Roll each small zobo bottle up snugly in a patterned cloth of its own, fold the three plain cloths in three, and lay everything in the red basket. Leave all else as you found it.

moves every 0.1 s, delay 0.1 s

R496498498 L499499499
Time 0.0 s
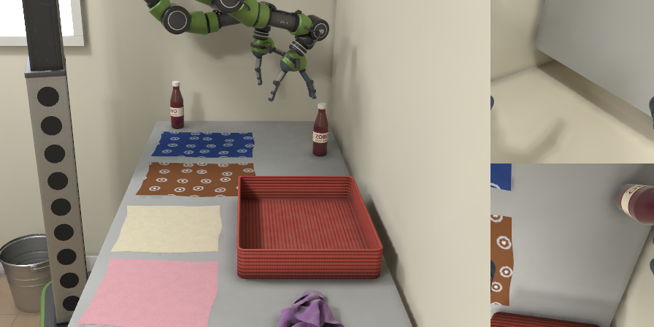C521 R541634754500600500596500528126t500425646i512574647m488574647e484548724 L531634839546588513416548476126t500575645i512426647m488426647e436579812

R497499499501499499500
R500500500501498497500
R503502501503495495500
R507504503504493493500t500501500i500499500m500499500
R510506504505491490500t500503501i500498501m500498501
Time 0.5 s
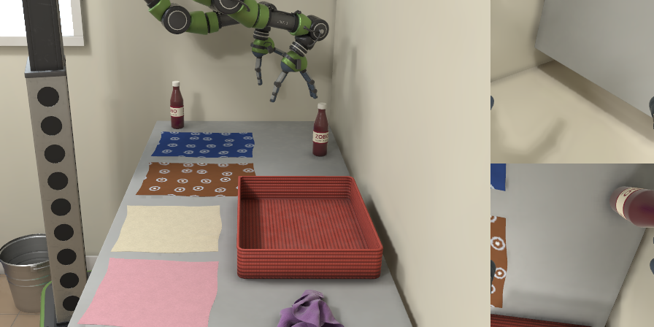C521 R543635754503600502595497531126t500425646i512574647m488574647e484549724 L531634839546588513416548476126t500575645i512426647m488426647e436579812

R513506506505488488500t500507503i500495502m500495502
R515507507506486486500t500502501i500498501m500498501
R516505507506484485500t500505501i500496501m500496501
R516504507506484484500t500499499i500501499m500501499
R515502506505483484500t500507502i500495501m500495501
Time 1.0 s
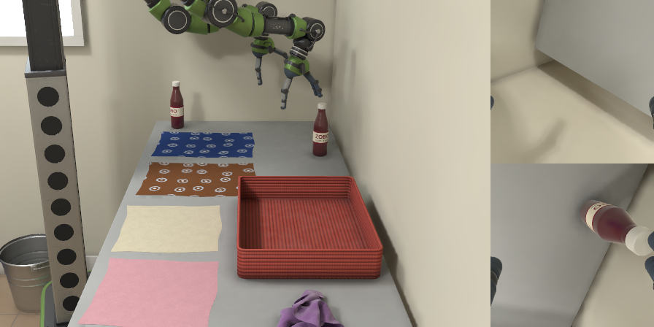C521 R550638758518598511586478546121t500431648i512569648m488569648e479558723 L531634839546588513416548476126t500575645i512426647m488426647e436579812

R513501505504483484500t500499499i500501499m500501499
R512500504502482484500t500506501i500495501m500495501
R510499504501482484500t500497498i500502499m500502499
R509498503501482484500t500506501i500495501m500495501
R507497502500482484500t500497499i500502499m500502499
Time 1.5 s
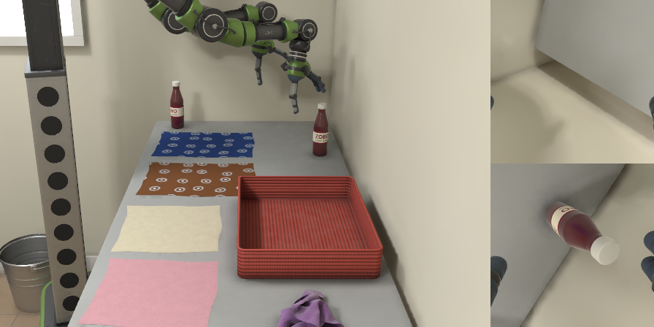C521 R555639760533592521568461562115t500434648i512567648m488567648e471569721 L531634839546588513416548476126t500575645i512426647m488426647e436579812

R505496501499482484500t500505501i500496501m500496501
R504495500498482484500t500497499i500502499m500502499
R503494499496482485500t500505501i500496501m500496501
R502494498495482485500t500496499i500503499m500503499
R501495497494483485500t500505501i500496501m500496501
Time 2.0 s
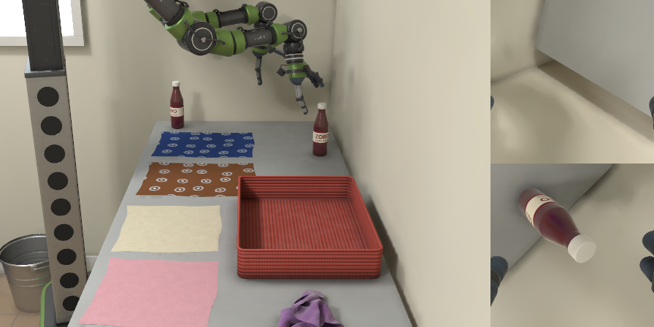C521 R559637761546583531538450578111t500436648i512565648m488565648e463578718 L531634839546588513416548476126t500575645i512426647m488426647e436579812

R500496496494483485500t500497498i500501498m500501498
R499496496493483485500t500504500i500497500m500497500
R498497495491483485500t500512501i500491501m500491501
R498498495490483486500t500500499i500499500m500499500
R498500495489484486500t500504500i500495500m500495500
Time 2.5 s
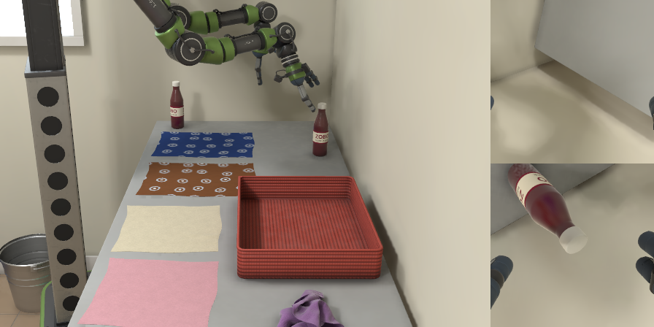C521 R559635760555576535508453588100t500443648i512560648m488560648e455586714 L531634839546588513416548476126t500575645i512426647m488426647e437579812

R498501495489484487500t500494498i500505498m500505498
R497503496488484487500t500501499i500501499m500501499
R497505496487484488500t500496499i500503499m500503499
R497507497487484489500t500499500i500500499m500500499
R496509498486484489500t500498499i500501499m500501499
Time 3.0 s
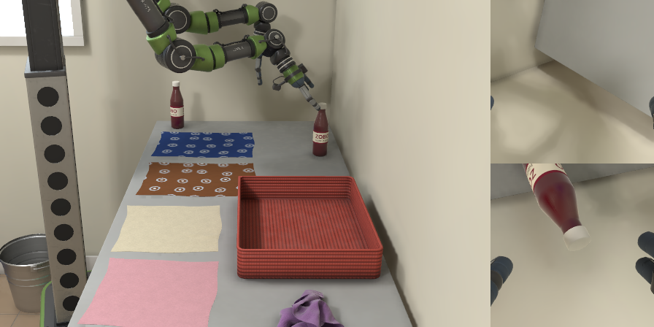C521 R559637758559572536481469593105t500439646i512562647m488562647e447591712 L531634839546588513416548476126t500575645i512426647m488426647e437578812

R496511499486484490500t500501500i500499500m500499500
R495512500486484490500t500508500i500495501m500495501
R495511500488486492500t500502500i500497500m500497500
R494511500489487493500t500506501i500494501m500494501
R495509501491490494500t500496499i500501499m500501499
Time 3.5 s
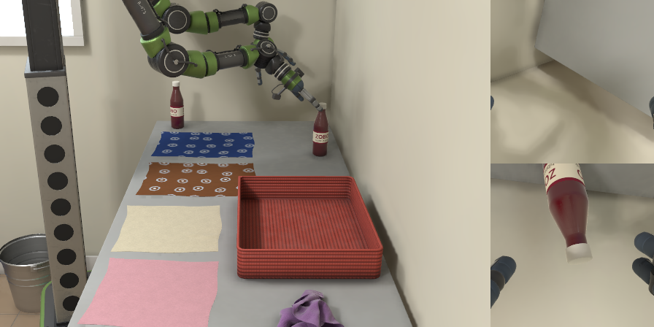C521 R558641758561571536458490590098t500443646i512558647m488558647e442593710 L531634839546588513416548476126t500575645i512426647m488426647e437578812

R496507501493492496500
R497505501495495497500t500496499
R498502500i500501500m500501500
hold
hold
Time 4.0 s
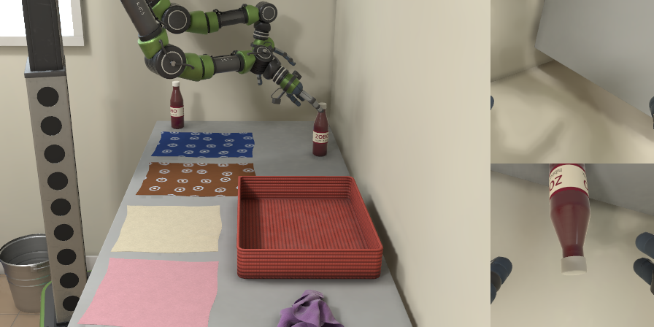C521 R557644759561571535450500586102t500440645i512559646m488559646e440595709 L531634839546588513416548476126t500575645i512426647m488426647e437578812

hold
hold
hold
R498498499
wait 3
R499499499
R499502499 L498502500
R499509499e502508501 L498509500e502507501
R499518499e502517501 L498518500e502516501
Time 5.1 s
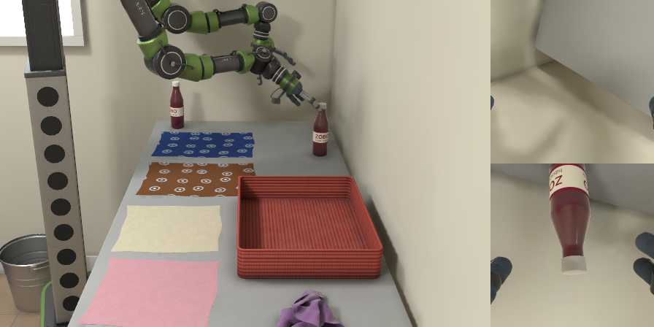C521 R556644758561571535450500586102t500440645i512559647m488559647e440595709 L531634839546588513416548476126t500575645i512426647m488426647e437578812

R499526499e502525501 L499527499e502524500
R500530499e502527501 L499530499e502527500
R500529500e502528501 L499529499e502527500
R499523500e502527501 L499523499e502526501
R499513500e501519500 Le502517501
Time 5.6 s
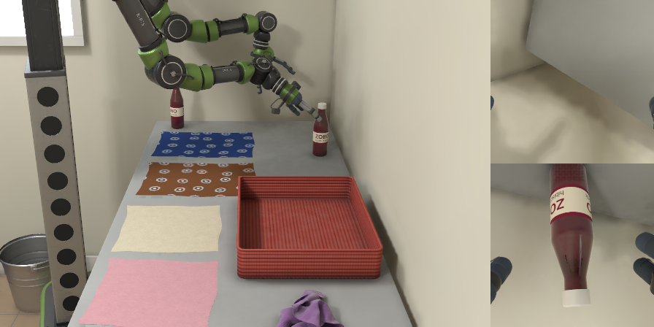C521 R556654758561571535450500586102t500440645i512559647m488559647e440603709 L531644839546588513416548476126t500575645i512426647m488426647e436587812

hold
R499501499
hold
hold
R503504502t500502500i500498500m500498500
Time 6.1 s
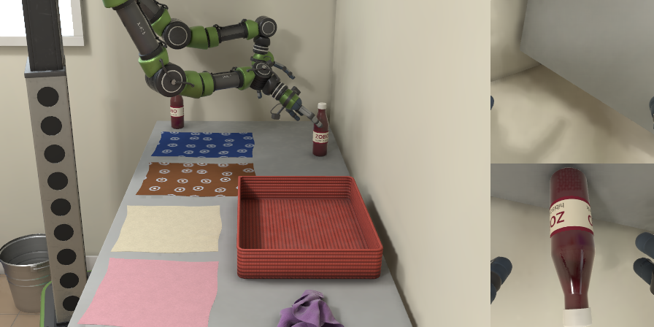C521 R556657758561571535450500586102t500440645i512559647m488559647e440609709 L531647839546588513416548476126t500575645i512426647m488426647e436592812

R507509504t500508501i500494501m500494501
R511514507t500502500i500499500m500499500
R514517508t500511501i500492501m500492501
R515518509t500502500i500498500m500498500
R516519509t500503500i500496500m500496500
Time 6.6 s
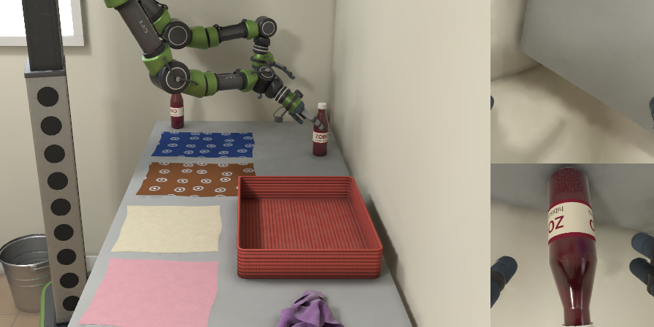C521 R560661760561571535450500586093t500445646i512556647m488556647e444606711 L531647839546588513416548476126t500575645i512426647m488426647e437592812

R516519509t500502499i500497499m500497499
R516518509
R515517508t500504500i500496500m500496500
R513514507t500503500
R508509505t500511500i500492500m500492500
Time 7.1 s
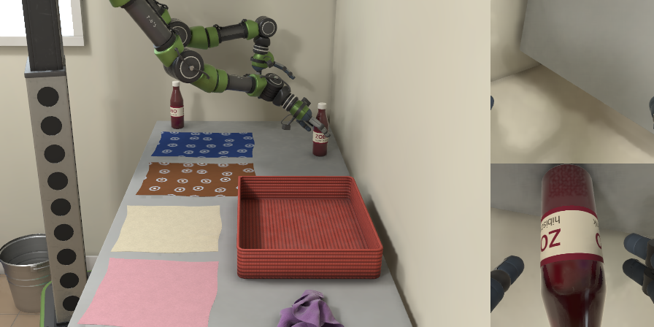C521 R567669764561571535450500586082t500451646i512550647m488550647e454599717 L531647839546588513416548476126t500575645i512426647m488426647e436592812

R503504502t500501500i500497500m500497500
Rt500506500i500494500m500494500
R498499499501499500500t500496500i500501500m500501500
hold
hold
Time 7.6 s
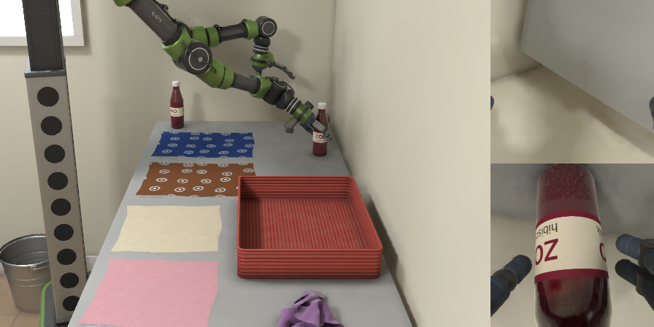C521 R569672766561571536450500586069t500457646i512544647m488544647e459594720 L531647839546588513416548476126t500575645i512426647m488426647e436592812

R499498499500500500500
hold
Rt500504500i500496500m500496500
Ri500495500m500495500
Rt500505500
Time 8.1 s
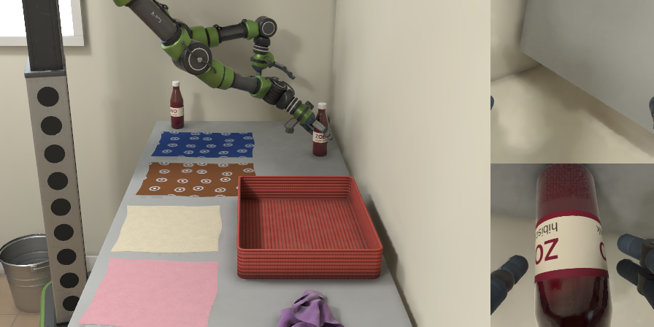C521 R569672766561571536449500586072t500455646i512544647m488544647e459594720 L531647839546588513416548476126t500575645i512426647m488426647e436592812

Rt500505500i500495500m500495500
Rt500505500i500495500m500495500
Rt500505500i500495500m500495500
Rt500505500i500495500m500495500
Rt500505500i500495500m500495500
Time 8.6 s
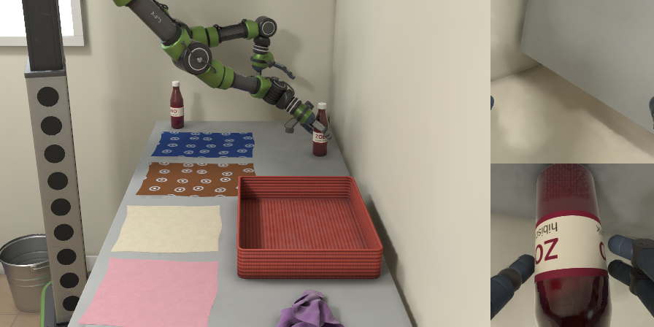C521 R569672766561571536449500586058t500462646i512537647m488537647e459594720 L531647839546588513416548476126t500575645i512426647m488426647e436592812

Rt500505500i500495500m500495500
Rt500505500i500495500m500495500
Rt500500499i500495500m500495500
Ri500499500m500495500
Rm500495500
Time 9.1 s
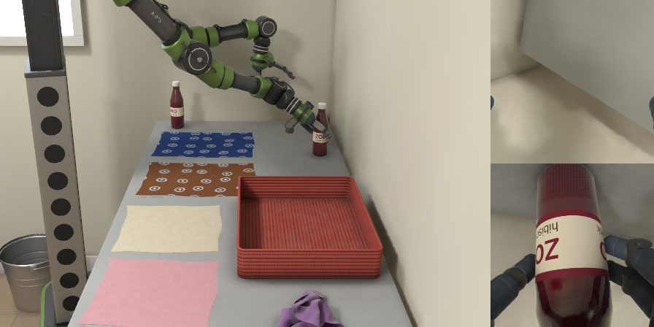C521 R569672766561571536449500586049t500465646i512532647m488530647e459594720 L531647839546588513416548476126t500575645i512426647m488426647e436592812

Rm500494500
Ri500499499m500499499
Rt500508499i500493498m500495498
Rt500516497i500488497m500490497
Rt500521495i500485497m500485496
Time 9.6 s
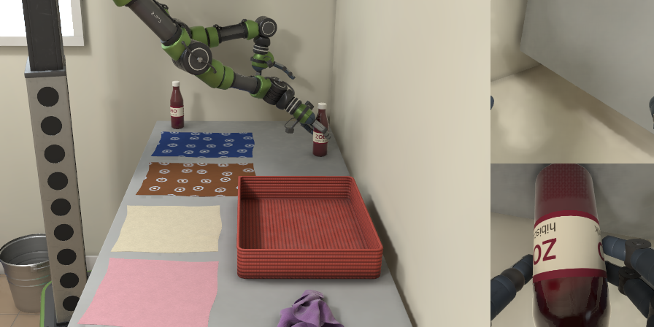C521 R569672766561571536449500586046t500465645i512531646m488527646e459594720 L531647839546588513416548476126t500575645i512426647m488426647e436592812

Ri500485497
Rt500519495i500484497m500485496
hold
Rm500485496
hold
